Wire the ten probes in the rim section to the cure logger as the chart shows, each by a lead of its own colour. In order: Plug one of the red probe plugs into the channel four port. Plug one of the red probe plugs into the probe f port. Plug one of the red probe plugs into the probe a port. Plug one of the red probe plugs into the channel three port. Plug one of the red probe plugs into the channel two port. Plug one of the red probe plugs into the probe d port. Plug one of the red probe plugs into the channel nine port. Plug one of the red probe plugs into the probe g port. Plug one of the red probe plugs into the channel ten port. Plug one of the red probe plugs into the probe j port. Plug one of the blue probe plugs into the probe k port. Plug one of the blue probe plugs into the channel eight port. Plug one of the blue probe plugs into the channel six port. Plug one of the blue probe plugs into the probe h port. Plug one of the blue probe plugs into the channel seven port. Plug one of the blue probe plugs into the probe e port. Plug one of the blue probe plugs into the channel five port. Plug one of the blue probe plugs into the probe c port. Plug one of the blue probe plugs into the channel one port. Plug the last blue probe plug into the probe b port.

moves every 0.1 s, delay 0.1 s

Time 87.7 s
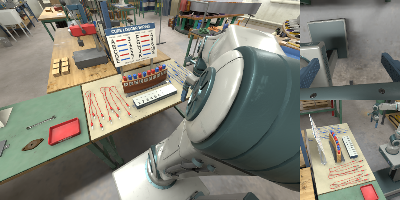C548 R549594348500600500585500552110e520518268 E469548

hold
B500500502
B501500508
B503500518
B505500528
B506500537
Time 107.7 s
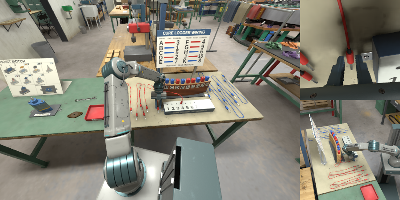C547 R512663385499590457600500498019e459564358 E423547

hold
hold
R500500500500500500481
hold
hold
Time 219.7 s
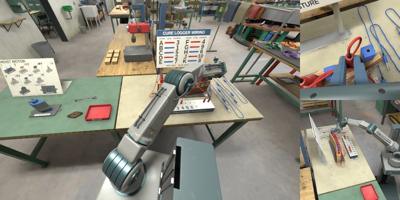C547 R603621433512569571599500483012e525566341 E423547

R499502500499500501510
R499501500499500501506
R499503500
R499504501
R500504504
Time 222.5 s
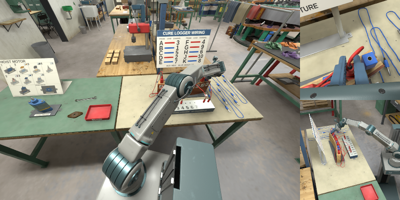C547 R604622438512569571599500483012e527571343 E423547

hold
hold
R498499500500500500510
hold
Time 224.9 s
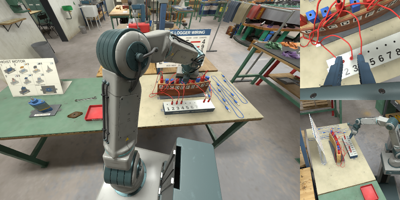C547 R544605389506593536598501481025e480523310 E423547

R449493478490500502500
R448493478491501502500
R449493477491501502503
R449493477490500502500
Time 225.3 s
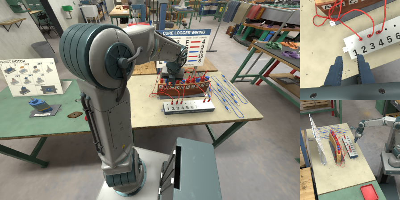C547 R522602379504597524598501479025e475518295 E423547

R449493478490500502500
R448493479490501502500
R448493478491501502500
R451493479491501502500
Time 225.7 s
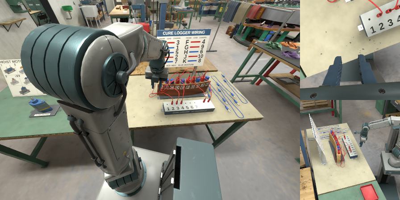C547 R501599370502599511598500479028e476517283 E423547

R456494481492500502500
R465495485493500501500
R474496489495500501500
R486498494
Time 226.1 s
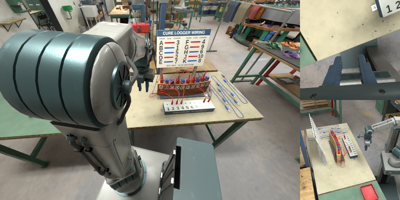C547 R486597363501600501598500479028e477517278 E423547

hold
hold
hold
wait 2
B495500504
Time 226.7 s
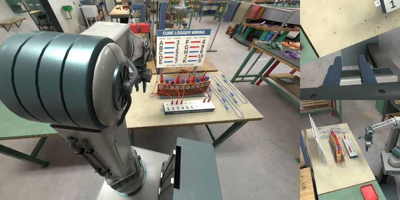C547 R485597363500600500598500479028e477517278 E423547

B485500511
B473499520
B463499527
R500500500 B454499532
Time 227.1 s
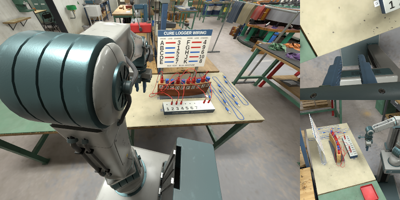C547 R485597363500600500598500479028e479517277 E423547

B447498538
B440498545
B435497549
B432497551
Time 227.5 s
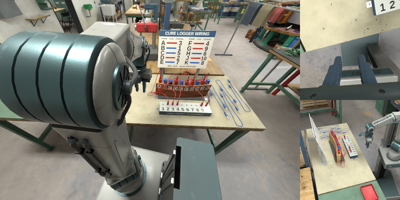C547 R485597363500600500598500479028e480517277 E423547

B432497553
B432497552
B434497550
B438497548
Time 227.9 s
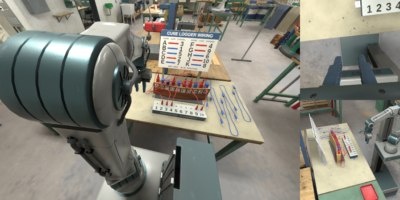C547 R485597363500600500598500479028e480517277 E423547

B445498542
B452498537
R499500500 B460499530
B470499523
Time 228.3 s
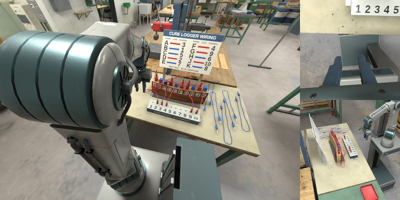C547 R485597363500600500598500479028e478517277 E423547

B481499514
R499500501 B491499506
B495499501
B491499498
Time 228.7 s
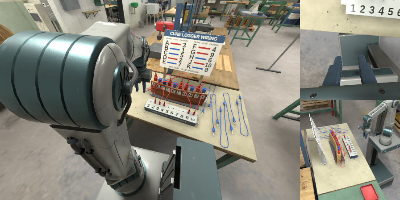C547 R485597363500600500598500479028e477517278 E423547

B481500497
B471500494
B463500491
B457500489
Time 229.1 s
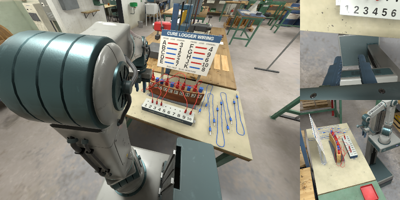C547 R485597363500600500598500479028e479517277 E423547

B450500486
B444501485
B438501484
B434501484
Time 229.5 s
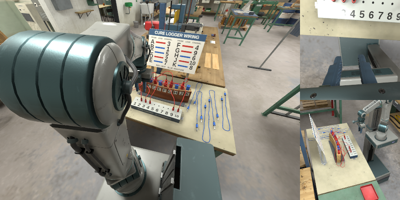C547 R485597363500600500598500479028e480517277 E423547

B431501484
B428502483
B427502483
B427502484
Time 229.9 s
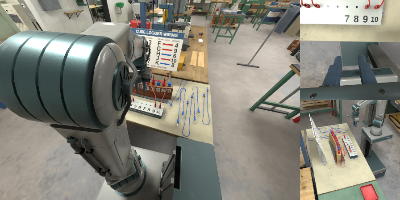C547 R485597363500600500598500479028e481517277 E423547

B428502486
B430502487
B433502488
B437501489
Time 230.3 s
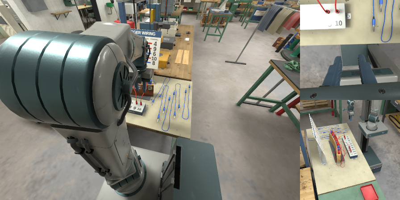C547 R485597363500600500598500479028e480517277 E423547

B442501491
B447501492
R499500500 B454501491
B461501493
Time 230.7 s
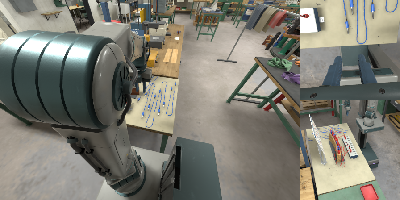C547 R485597363500600500598500479028e479517277 E423547

B469501495
B477501497
B486501500
hold
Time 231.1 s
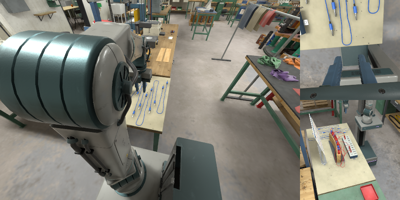C547 R485597363500600500598500479028e477517278 E423547

hold
hold
hold
hold
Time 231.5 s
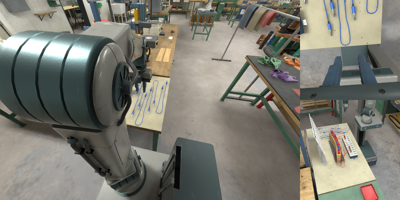C547 R485597363500600500598500479028e477517278 E423547

R496505509499500501500 B500500500
R492511519498501501500
R488517530496501502500
R485520535494502504500
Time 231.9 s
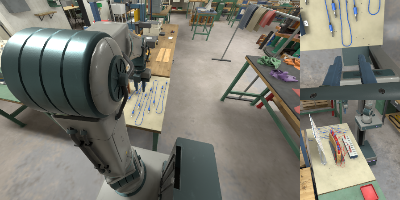C547 R483600368499600498598501478028e472517288 E423547

R483522539493502505500
R483523542493502505500
R482523542493502506500
R483524542493503506500
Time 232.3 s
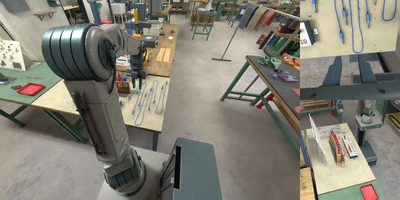C547 R476609385492599488597505475028e462525313 E423547

R483524542493502506500
R482524542493502505503
R484525541494502505500
R486528540494503506500
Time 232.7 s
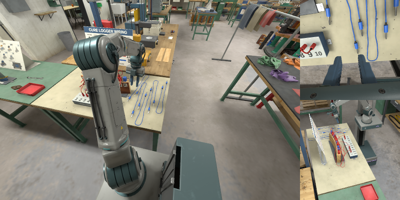C547 R468619403484596478595509471031e459539336 E423547

R491532537493503506500
R495536535493502506500
R501539531493502506500
R505541527493503505500
